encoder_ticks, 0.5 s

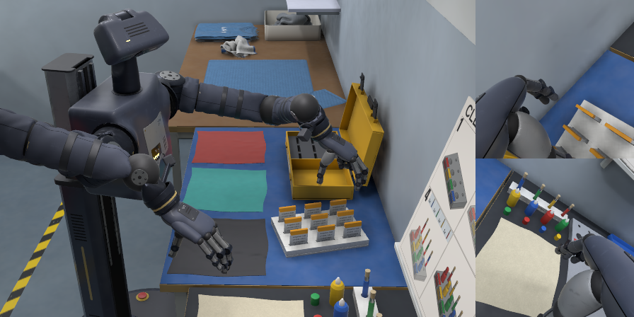R joints 30 134 -32 134 106 -34 26, 367 -395 211, 0 0 -100, 100 0 0, 96, tips 15 -12 123, 21 106 124, 4 106 125, -13 107 122, -28 104 102. L joints 76 16 -60 90 42 -97 56, 615 29 175, 0 0 -100, -100 3 0, 85, tips 15 4 124, 24 -94 126, 6 -98 125, -10 -40 67, -21 -39 60. Torso joints 586. Base. Camera 681 -1268 946, -22 85 -48, 97 25 -1
2389,3570,1685,3578,3250,1657,2340,96,15,-12,123,21,106,124,4,106,125,-13,107,122,-28,104,102,2917,2231,1366,3076,2526,942,2685,85,15,4,124,24,-94,126,6,-98,125,-10,-40,67,-21,-39,60,586,0,0,2048

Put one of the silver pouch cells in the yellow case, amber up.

2389,3570,1685,3578,3250,1657,2341,96,15,-12,123,21,106,124,4,106,125,-13,107,122,-28,104,102,2882,2283,1381,3161,2575,988,2594,43,15,-19,124,24,-72,126,6,-75,125,-10,-40,66,-21,-39,60,586,0,0,2048
